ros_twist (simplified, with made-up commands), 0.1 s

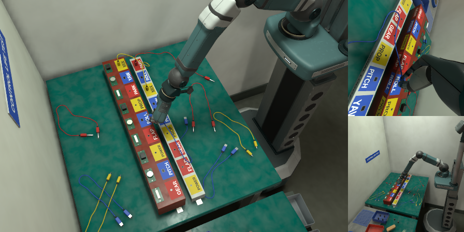R 672 18 119, 24 -53 -81, 55 76 -33, 1, tips 16 35 125, 16 59 125, 6 44 66. Base. Camera 879 729 1226, -21 -51 -83, -92 38 0

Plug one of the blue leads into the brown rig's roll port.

twist: {linear: {x: -0.039, y: -0.031, z: -0.010}, angular: {x: -0.20, y: 0.65, z: 0.23}}
gripper: {position: 0.000}
thumb: {thumb_x: 0.000, thumb_y: 0.000, thumb_z: 0.000}
index: {index_x: 0.000, index_y: 0.018, index_z: 0.004}
middle: {middle_x: 0.000, middle_y: 0.000, middle_z: 0.000}
cmd_vel: {linear: {x: 0.000, y: 0.000}, angular: {z: 0.00}}
